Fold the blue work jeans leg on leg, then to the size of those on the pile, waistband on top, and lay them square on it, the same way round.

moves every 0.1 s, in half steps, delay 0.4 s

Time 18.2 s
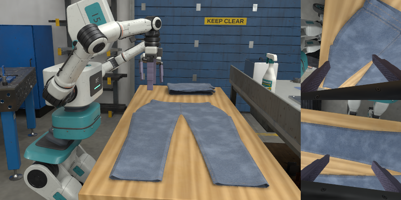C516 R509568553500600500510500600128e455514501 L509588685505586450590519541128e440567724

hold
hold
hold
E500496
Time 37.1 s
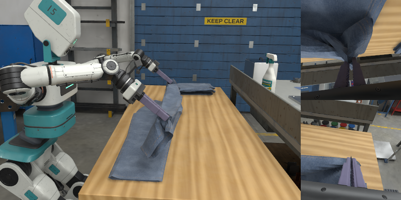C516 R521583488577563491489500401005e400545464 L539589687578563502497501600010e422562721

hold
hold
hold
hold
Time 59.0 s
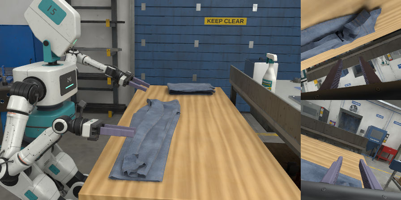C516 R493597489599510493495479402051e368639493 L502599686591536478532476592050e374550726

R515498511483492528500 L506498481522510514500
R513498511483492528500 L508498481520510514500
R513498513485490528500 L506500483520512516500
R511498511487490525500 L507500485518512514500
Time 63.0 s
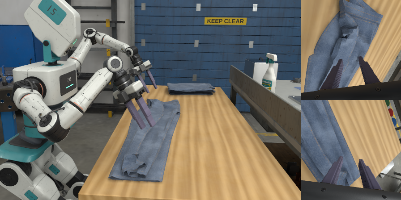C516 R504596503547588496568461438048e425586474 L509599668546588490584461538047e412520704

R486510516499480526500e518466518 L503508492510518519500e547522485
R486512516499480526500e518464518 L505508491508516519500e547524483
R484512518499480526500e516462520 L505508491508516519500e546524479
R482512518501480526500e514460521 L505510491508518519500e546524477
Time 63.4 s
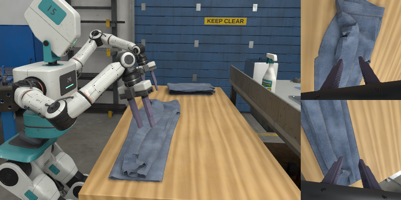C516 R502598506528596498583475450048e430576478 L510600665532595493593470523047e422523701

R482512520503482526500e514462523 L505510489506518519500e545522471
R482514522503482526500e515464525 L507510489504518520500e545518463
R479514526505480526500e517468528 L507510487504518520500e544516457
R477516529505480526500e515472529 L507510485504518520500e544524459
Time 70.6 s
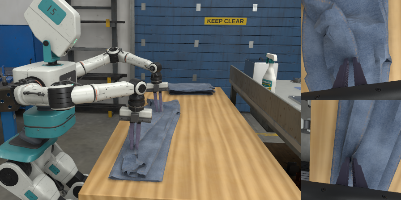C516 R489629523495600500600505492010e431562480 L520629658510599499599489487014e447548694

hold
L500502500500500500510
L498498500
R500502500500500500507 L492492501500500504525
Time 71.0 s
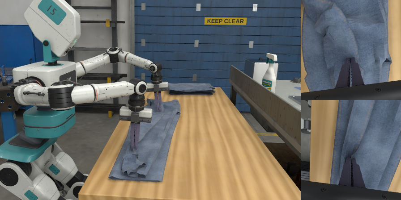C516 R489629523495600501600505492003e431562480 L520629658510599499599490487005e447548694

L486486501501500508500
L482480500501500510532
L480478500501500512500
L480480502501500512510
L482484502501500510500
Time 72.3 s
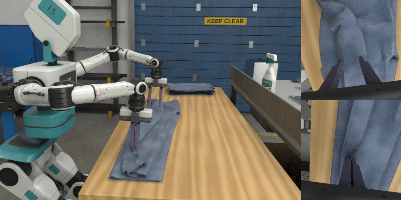C516 R489629523495600501600505492003e431562480 L513622659497600500599503487050e448545692

R490500501 L500500500 B505500500
R484500502 B508500500
R480502502 B511500500
R476502502 B513500500
R474500503 B514500500
R474500503 B514500500
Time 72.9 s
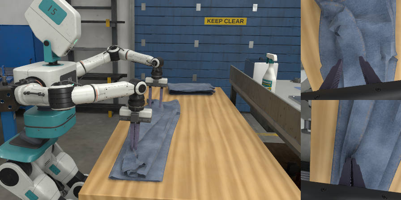C516 R489629523495600501600505492003e431562479 L513622659497600500599503487050e449545692

R474500503 B513500500
R476500502 B512500500
R480500502 B510500500
R486500499 B507500501
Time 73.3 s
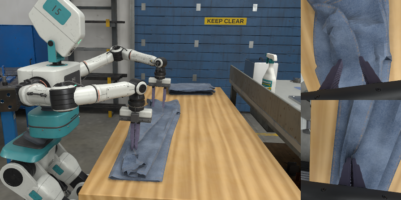C516 R489629523495600501600505492003e434562476 L519622658497600500599503487050e454545691

R490500501 B504500501
hold
hold
L500506500
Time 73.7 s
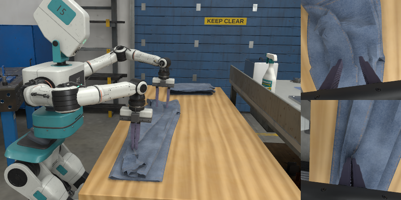C516 R489629523495600501600505492003e436562473 L524622658497600500599503487050e459545691

L498512502
L498518502
L498522502
L496524502
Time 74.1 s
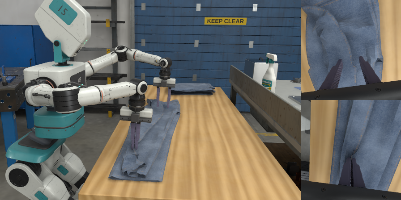C516 R489629523495600501600505492003e437562472 L525622658497600500599503487050e460545691

L496522502
L498518502
L500514502502500500500
L500508502
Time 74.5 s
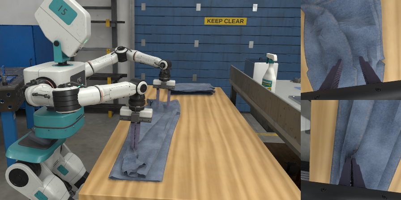C516 R489629523495600501600505492003e437562472 L525625658497600500599503487050e460546691

hold
hold
R500500500 L498502500500500500496
L494502501
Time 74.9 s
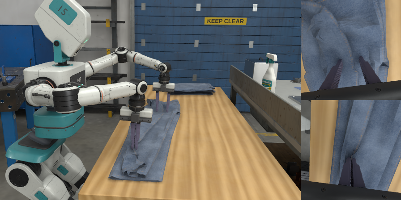C516 R489629523495600501600505492003e437562472 L524629659497600500599503487050e460547691

L494502503
L494502501
L494502501
L494500501500500500496
L494502501
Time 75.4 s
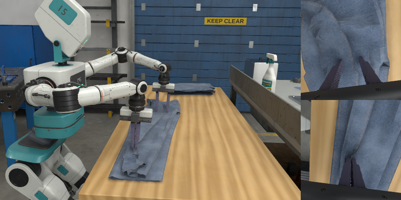C516 R489629523495600501600505492003e437562472 L524630659497600501599503487050e460547692

L494502501500500500496
L494502501
L494502501500500500496
L494502501
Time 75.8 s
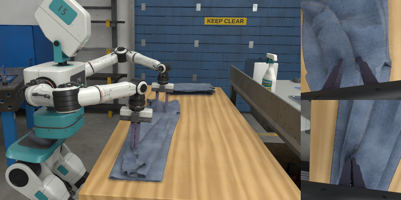C516 R489629523495600501600505492003e437562472 L522629659497600501599503487042e459547693

L494500501500500500496
L494502501
L494502501500500500496
hold
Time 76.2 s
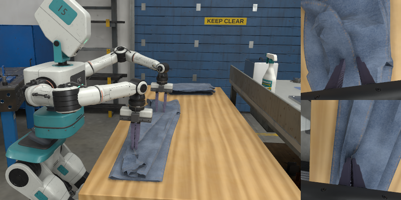C516 R489629523495600501600505492003e437562472 L521630659497600501599503487034e459546694

L498502500500500500496
hold
L500502500500500502496
hold
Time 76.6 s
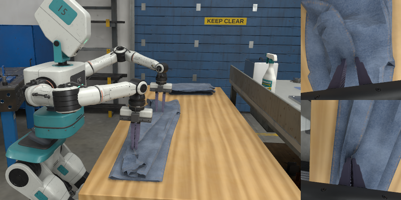C516 R489629523495600501600505492003e437562472 L520630659497600501599503487026e458546694

L500502500500500500496
hold
L500502500500500500496
hold
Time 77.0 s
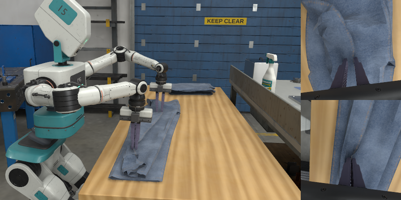C516 R489629523495600501600505492003e437562472 L520630659497600501599503487019e458546694

L498502500500500500497
hold
L500502500500500500497
hold
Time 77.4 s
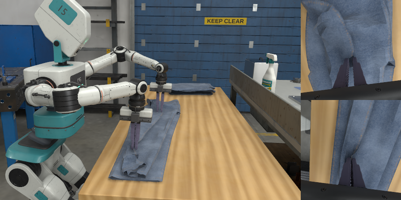C516 R489629523495600501600505492003e437562472 L520630659497600501599503487012e458546694

hold
hold
R500500500 L500500500500500500497
R500494500 L498494500
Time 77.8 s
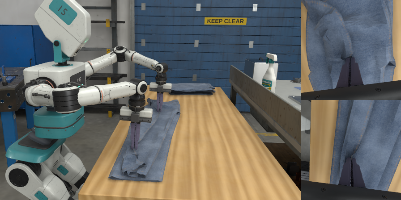C516 R489629523495600501600505492003e437562472 L520630659497600501599503487003e458546695

R498488500500500498500 L494486501500500498500
R498484500500500496500 L492478501500500496506e485496516
R496482500499500494500 L490474501500500496500
R496480498 L488472501500500496500
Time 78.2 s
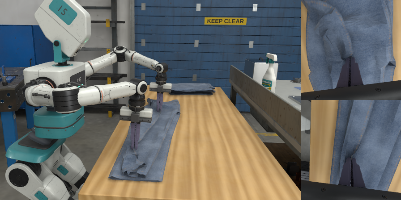C516 R489629523495600501600505492003e437562472 L520629659497600501599503487003e458546694

R494480499500500496500 L484472502499500494500
R492482501499500494500 L480472502497500494500
R492482501499500492500 L478472500497500494500
R490482499499500492500 L476476502499500492500
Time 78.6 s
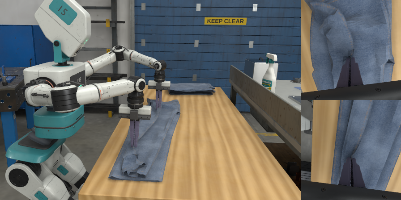C516 R489626523497600500600503492003e436561471 L518625659499600501599501487003e455545697

R488486499499500492500 L474480503499500492500
R486488499499500490500 L470482501499500492500
R486488499499500490500 L470484501499498490500
R484490500499500490500 L468488503499498488500
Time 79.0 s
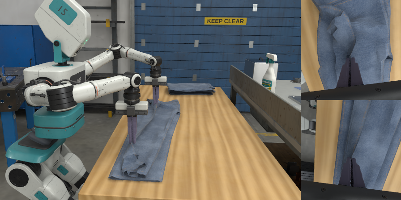C516 R487621523502600500600498492003e433559470 L514619659504600499599496487003e450542702

R482492500499500490500 L468490503499498490500e463516534
R482492500499500492500 L468492501499496490500e465518532
R482494500499500492500 L468494501499496490500
R482498500499500490500 L468496503499498488500
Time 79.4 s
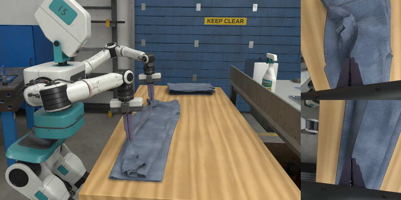C516 R484618523509600500599491492003e429559467 L508615660511599499599489488003e442541708

R482500500499500490500 L470498503499498488500
R482500500499500490500 L472502501499498490500
R484500500499500490500 L472506501499498490500
R484502500499500492500 L474508503499500490500
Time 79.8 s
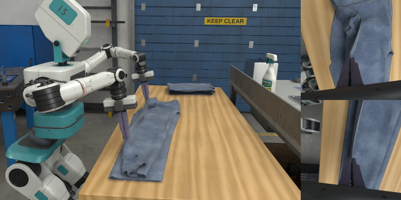C516 R481617523516599499598484493003e425559464 L501613660520598498598480490003e434544715

R484504502499500492500 L476510502499500490500
R486506501499500492500 L478514502499498492500
R486506499499500494500 L480514502499498492500
R488506499499500494500 L482514502499500492500
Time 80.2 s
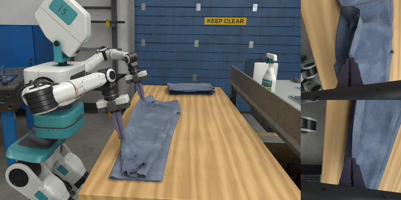C516 R477617523524597498597475493003e420560461 L494614661528596498595471492003e427550720

R488506499499500494500 L484514502499500492500
R490504499500500496500 L486512501499500494500
R492504501500500496500 L488510501500500496500
hold
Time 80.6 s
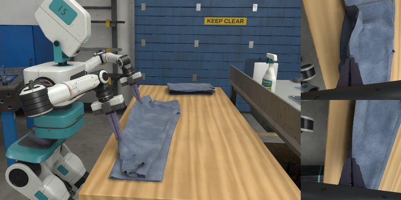C516 R474618523530595498595470493003e416561460 L490616661535594497593465493003e421556724

hold
R500500498
L500500500500500498500
hold
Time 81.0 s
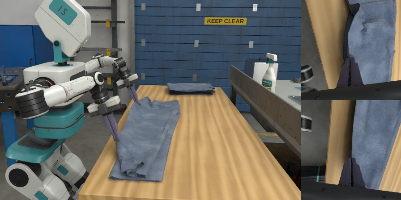C516 R472619523534594498594466493003e414562459 L486619662540592497591460493003e417562726

hold
hold
R500506500500500500490 L496506500500500500490
R498512500 L494512501500500498500
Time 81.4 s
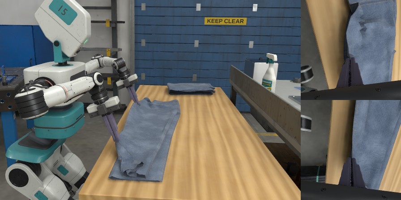C516 R471619523534594498594466493003e414562459 L486619662540591497591459493003e417563726

R498516500500500498500 L494518501
R500518500 L494520501502500496500
R500518500500500498500 L494518501
R500516500 L494514501500500496500
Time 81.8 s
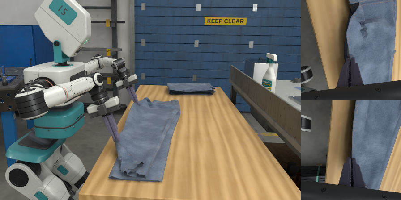C516 R471620523534594498594466493003e414562459 L486620662541591497591459493003e416563726

hold
hold
R500500498
L500500500
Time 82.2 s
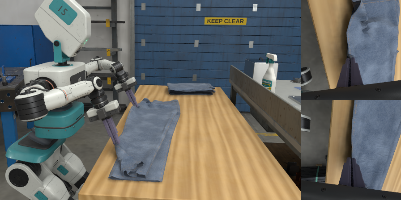C516 R471624524535594498593465493003e413564458 L485624662543590497590457493003e415567727

R500500500500500498500
R500500500500500498523 L500500500500500500523
hold
hold
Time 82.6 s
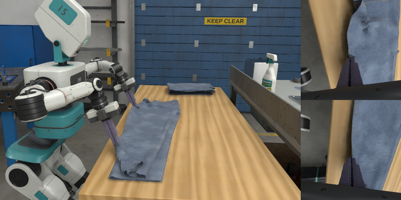C516 R471625523535594498593465493003e413564458 L484625662544590497589456493003e414568727

hold
hold
hold
hold
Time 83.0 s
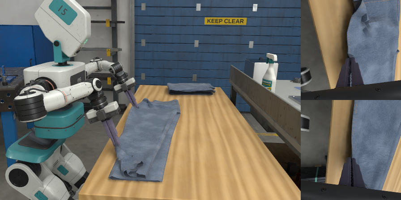C516 R471625523536593498593464493004e413564458 L484625662544590497589456493015e414568727

hold
R500498500
R496484500500500502500 L496488500500500502500
R492468501e498482502 L494474501
R490454499500500504500e498476504 L492462505500500504500
R492446497501500506500e501476506 L491456507501500506500
R497440488501500508500 L495450511501500506500
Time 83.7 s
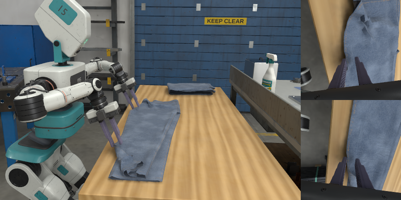C516 R471625523536593498593464493026e413564458 L484625662544590497589456493026e414568727

R502438480499500510500 L501444514500500504500
R509442467499500510500 L504442520501500506500
R512448457501500510500 L507444525501500506500
R517456448501500510500 L511448529500500504500
